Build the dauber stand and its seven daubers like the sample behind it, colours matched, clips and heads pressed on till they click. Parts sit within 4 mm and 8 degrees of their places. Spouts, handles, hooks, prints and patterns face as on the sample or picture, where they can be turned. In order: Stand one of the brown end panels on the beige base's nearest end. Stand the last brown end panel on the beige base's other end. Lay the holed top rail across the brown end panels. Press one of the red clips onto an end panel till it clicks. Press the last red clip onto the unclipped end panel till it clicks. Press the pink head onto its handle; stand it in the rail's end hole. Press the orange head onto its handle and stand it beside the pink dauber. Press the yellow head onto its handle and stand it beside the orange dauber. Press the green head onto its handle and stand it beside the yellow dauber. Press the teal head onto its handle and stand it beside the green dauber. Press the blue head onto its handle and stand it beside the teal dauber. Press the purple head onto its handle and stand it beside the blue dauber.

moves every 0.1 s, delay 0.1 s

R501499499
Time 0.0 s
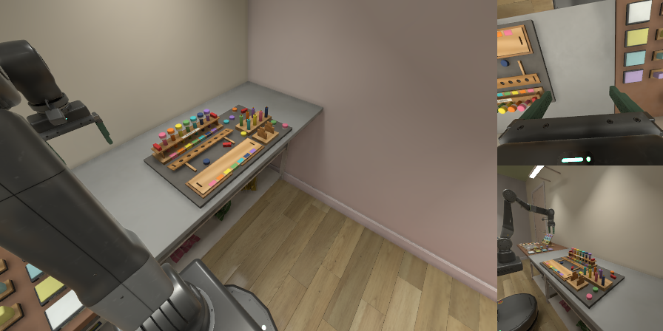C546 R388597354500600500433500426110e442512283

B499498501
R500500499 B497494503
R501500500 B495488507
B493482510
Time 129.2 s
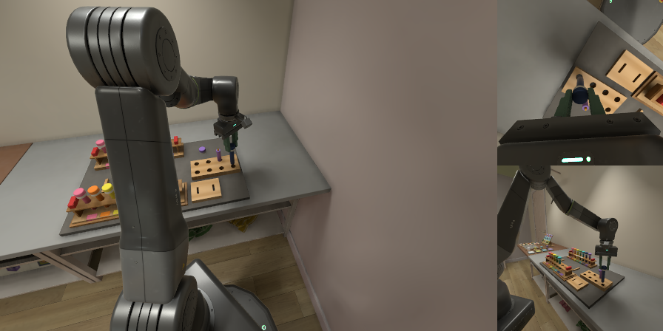C546 R482626397500600500437500422029e461522318

R465473480500496500500
R457482476500495500500
R454489474500495500500
R453493474499495501500
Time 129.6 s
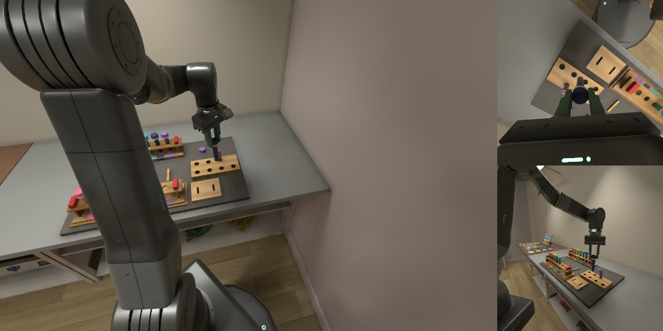C546 R465617387501600501443501418029e456516304

R453497474499495501500
R453500473500495500500
R453501473500495500500
R453502473500494501500
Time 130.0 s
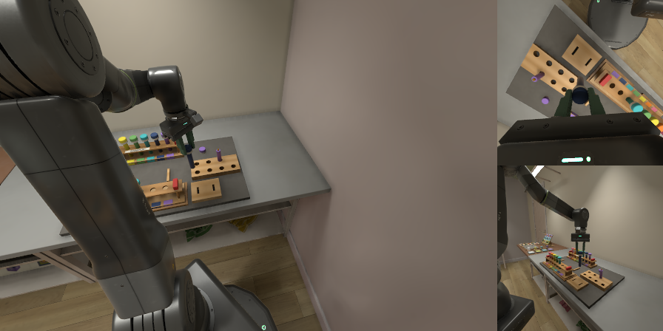C546 R444617376501600500449501414029e451513295

R453504474500494501500
R454506474500495500500
R456508475500495500500
R461508478500496501500
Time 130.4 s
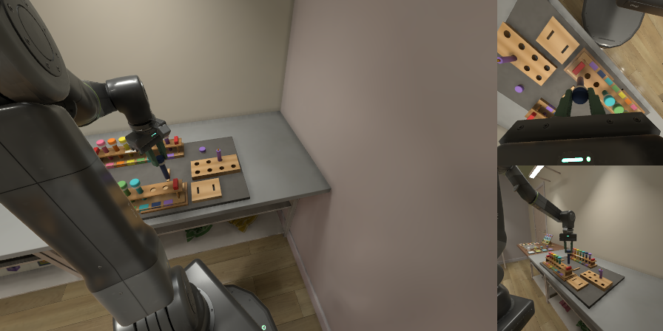C546 R424619364501600501457501410029e447512289

R472507485499497501500
R484506491
R493504496
hold
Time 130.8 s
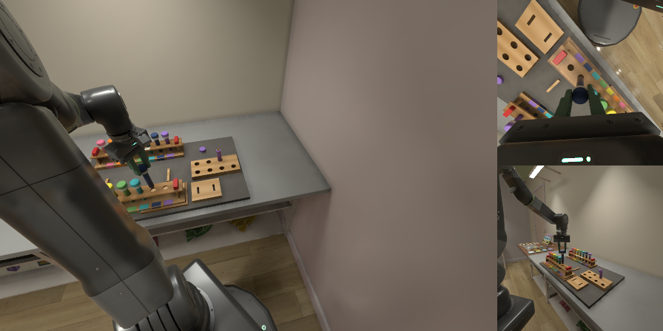C546 R415622360500600500459500409029e445513288

hold
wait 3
R501500500
hold
hold
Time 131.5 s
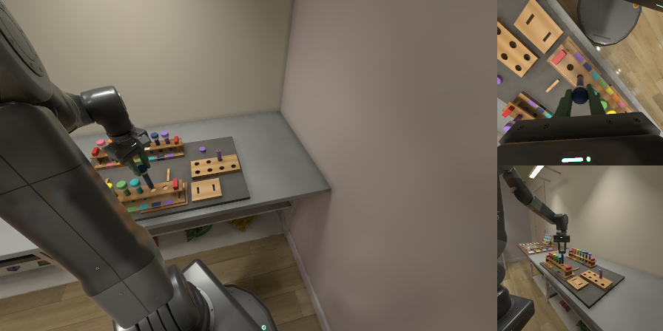C546 R415622360500600500459500409029e445513288

hold
R500505499
R500510499
R500511499
R501510499
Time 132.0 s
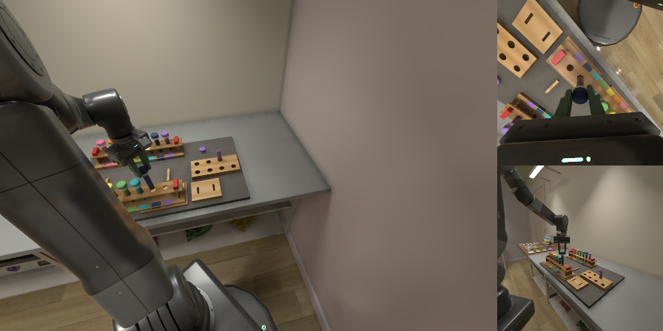C546 R415625360500600500459500409029e443513290

R500512500
R500516500
R500518499
R501516499
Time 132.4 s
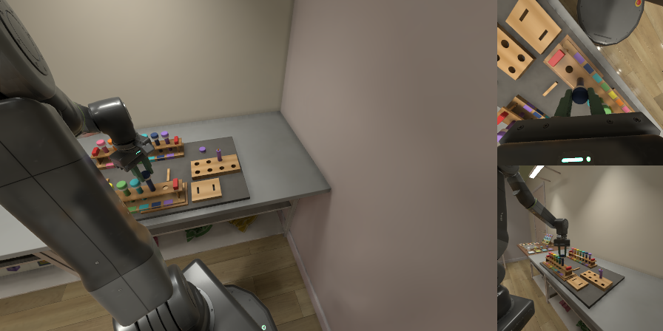C546 R415632360500600499459500409029e441514294

R500512499
R500508499
R500504499
hold
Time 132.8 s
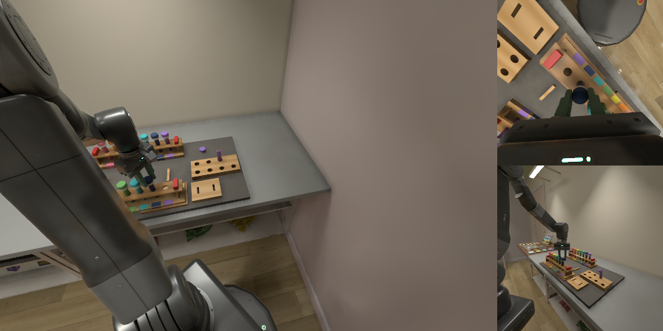C546 R415637360500600500459500409029e439515296

hold
R500500500500500500513
hold
hold
hold
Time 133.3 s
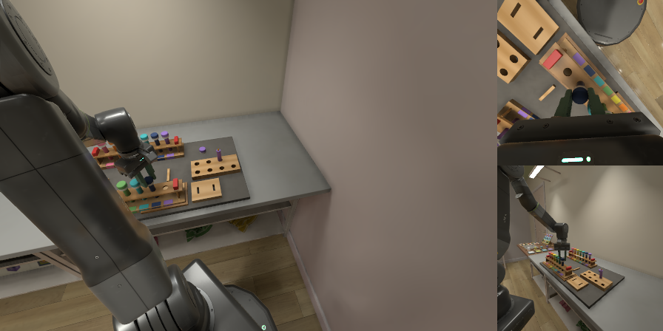C546 R415637360500600499459500409030e439515296

R501500499
hold
R500495499
R500487499
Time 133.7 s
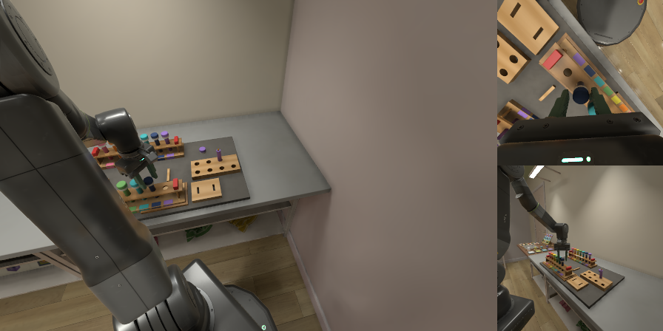C546 R416637360500600499459500409042e440515296

R501479500
R501474501
R505479509
R511489522
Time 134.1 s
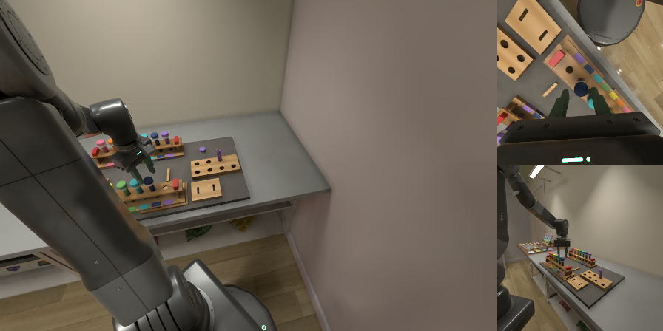C546 R416627361500600500459500409042e443514292

R516499534
R519506541500501500500
R521512544
R522515544
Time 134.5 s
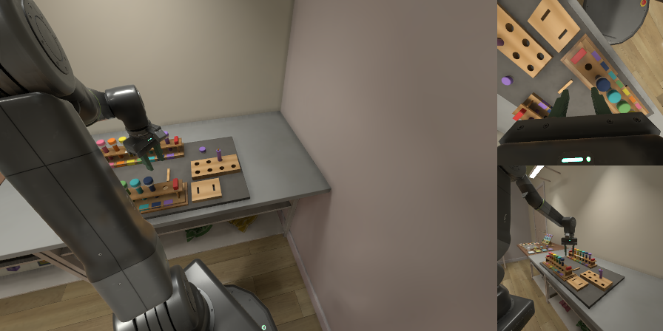C546 R423628376500600499458499409042e441518305

R522516544
R521516543501501500500
R520518542
R520518542
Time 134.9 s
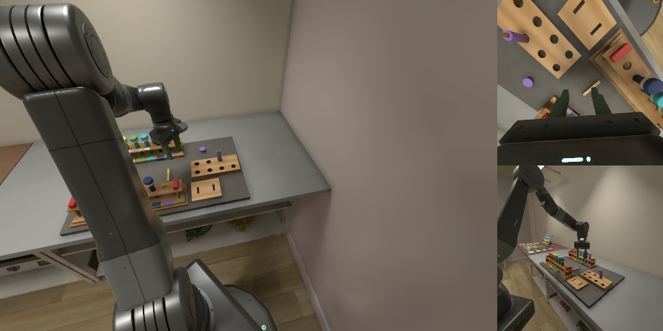C546 R432635396500600499457499410042e441526322

R521519542
R521520542501501500500
R519520539
R517519536
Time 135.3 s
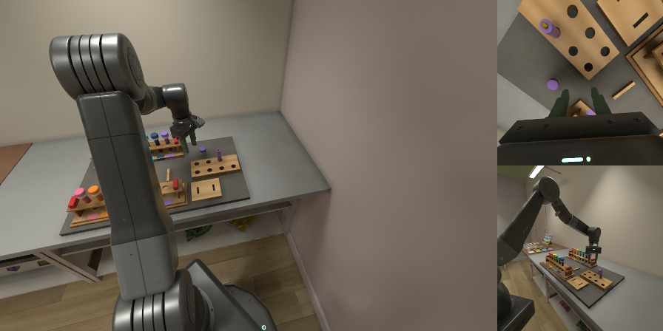C546 R441645415500600499457499410042e443538338

R514516528
R509513517
R504507507
R501502502
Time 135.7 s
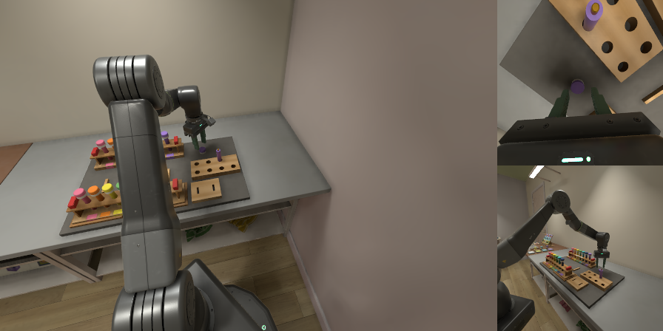C546 R446652426500600499457499410042e445546346

hold
hold
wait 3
R500498498
hold
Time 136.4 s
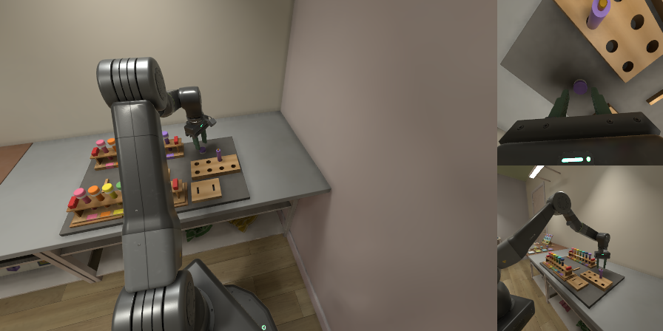C546 R446652426500600500457500410042e445546346

hold
hold
R500507498
R500515498
R500518498
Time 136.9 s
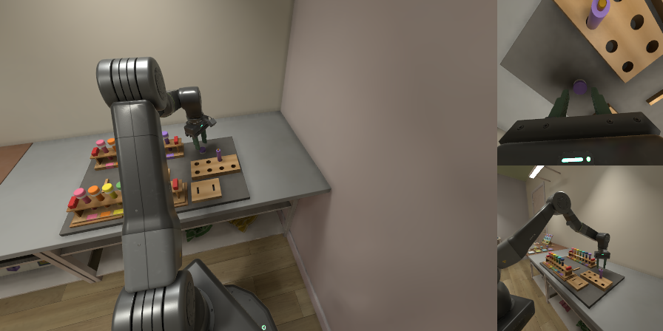C546 R446654426500600500457500410042e444547347

R500516499
R500509499
R500502499
hold
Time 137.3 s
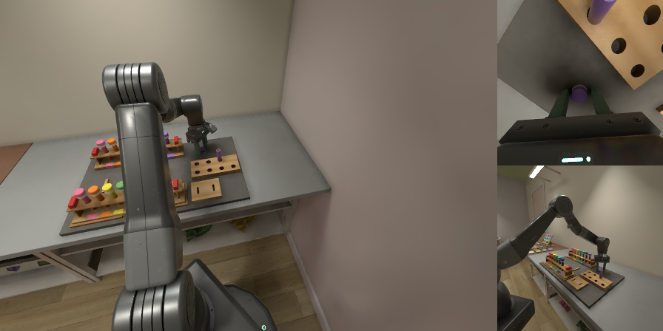C546 R446660426500600500457500410042e444550349

hold
R500499499500501500476
hold
hold
hold
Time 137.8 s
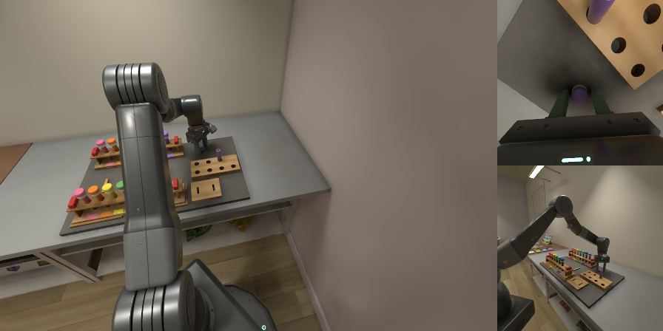C546 R446660426500600500456500410041e444550349

hold
hold
R500497499
R501489498
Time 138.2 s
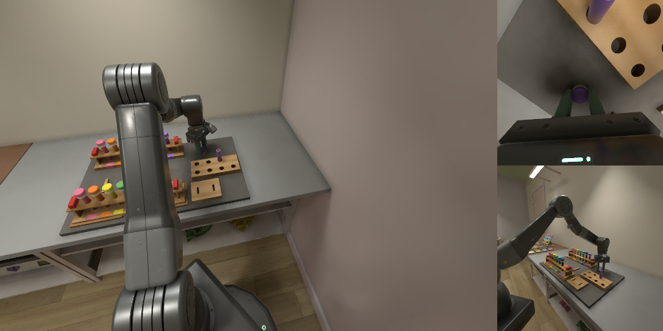C546 R446660426500600500456500410028e444550349

R502479497
R509467491
R518460484500499500500
R527461476
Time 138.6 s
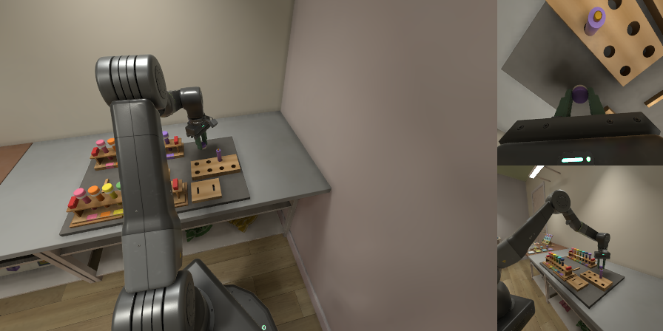C546 R451647423500600500456500410028e447542342

R532468470
R534477469
R532484471
R523493478500499499500
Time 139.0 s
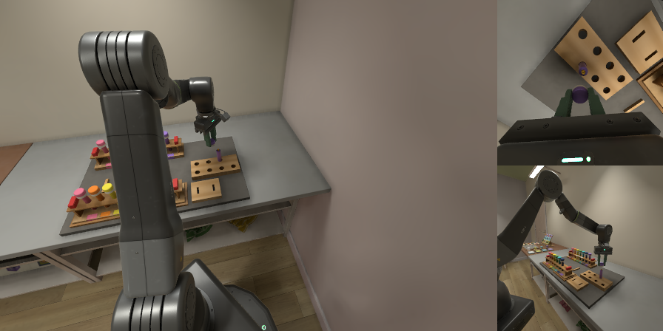C546 R465636411499600500457500410028e454531331

R514500486
R506502493
R502500498
hold
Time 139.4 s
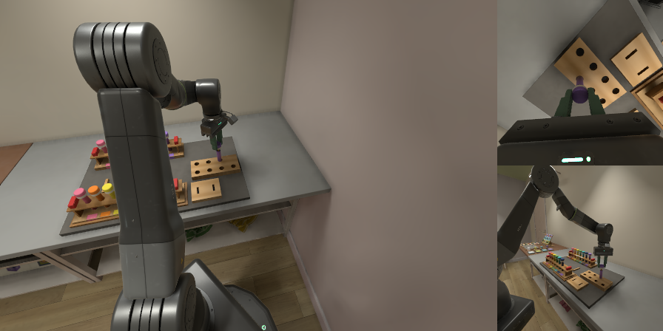C546 R469636407500600500457500410028e456529329

hold
R500502499
R500505499
R500506499
R499506499
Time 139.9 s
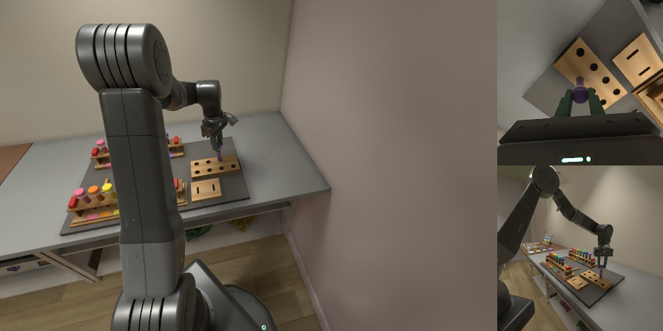C546 R469638407500600500457500410028e456530330

R499507498
R500508498
R500511499
R500514499
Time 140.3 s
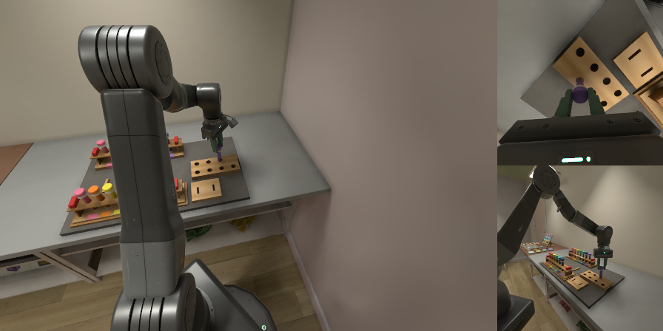C546 R469640408500600501457501410028e456531331

R500514498
R499513498
hold
hold
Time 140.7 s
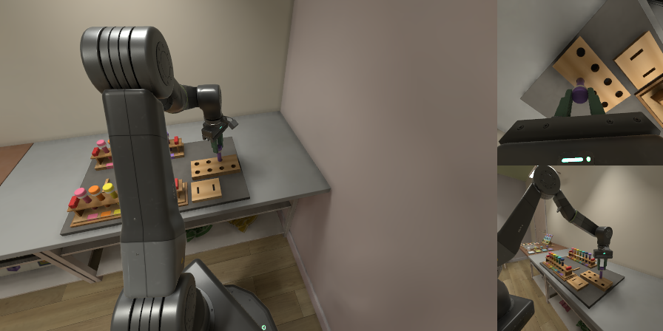C546 R469641408500600501457501410028e456531332

R500505498
R500495498
R499477498
R498459497
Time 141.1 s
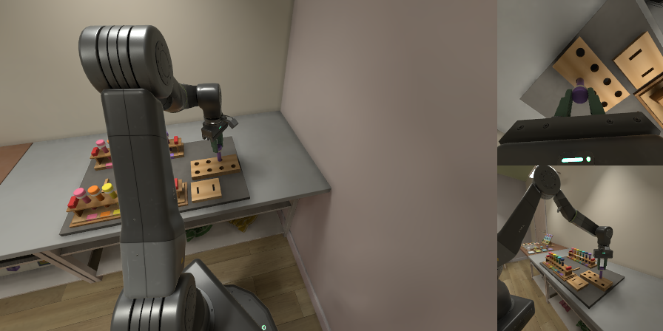C546 R469637407500600500457500410028e456529329

R492458490
R484465482
R475474473
R468481467500499500500
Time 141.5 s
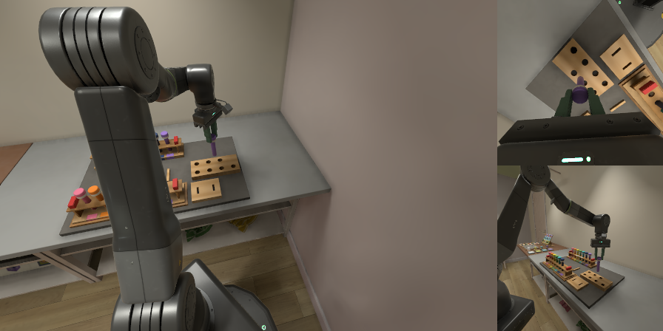C546 R464623402500600500457501410028e455524321

R465487463
R464491462
R464494462
R464497462
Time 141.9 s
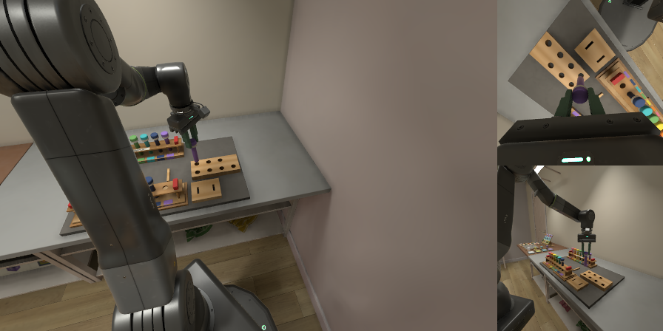C546 R447617384501600501458501409028e450516302

R464500462499499501500
R465502463
R467505465
R471508469
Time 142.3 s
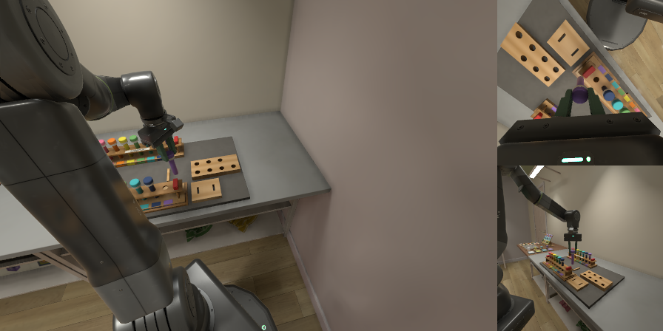C546 R431618368500600500459500409028e449513290

R480510479
R489509489
R496505495
hold
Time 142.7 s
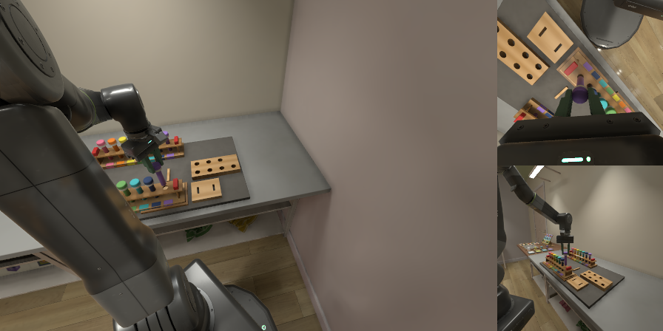C546 R425622362500600500459500409028e448512288

hold
R500500500
R500501500
R500505500
R500509501
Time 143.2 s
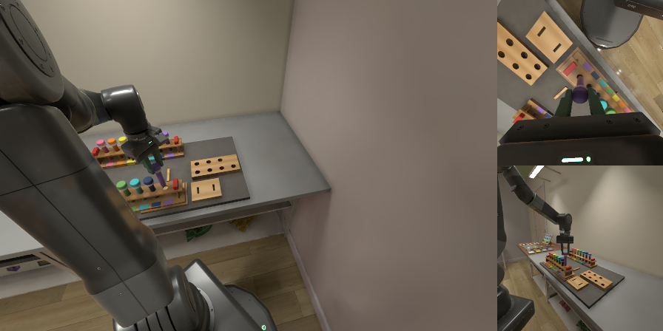C546 R425623362500600500459500409028e447512289

R500510500
R500511499
R500513499
R500516499
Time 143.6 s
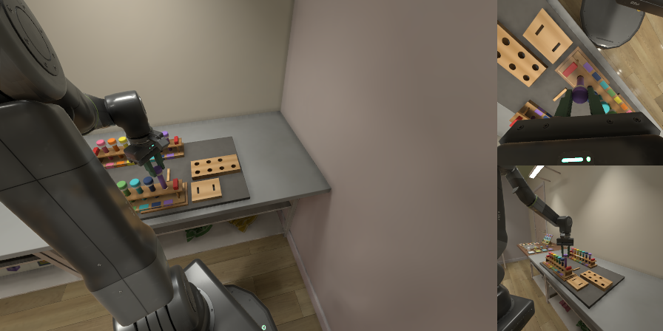C546 R425628362500600500459500409028e445513292

R500517500
R500517500
R501513499
R500508499
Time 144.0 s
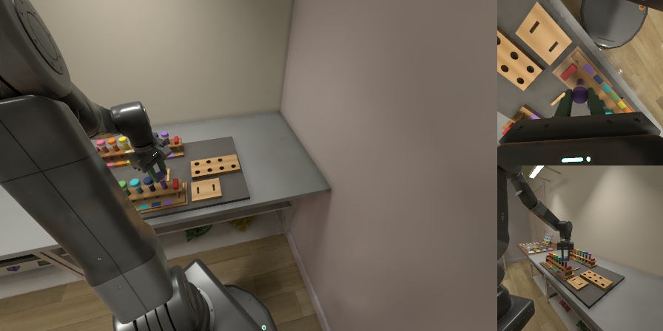C546 R425635362500600500459499409028e443515296

R500503499
hold
hold
R500500499500500500514
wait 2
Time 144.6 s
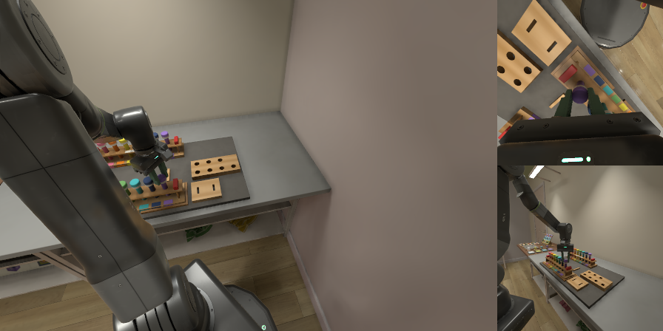C546 R425637362500600500459500409028e443515297

hold
hold
hold
R500491500
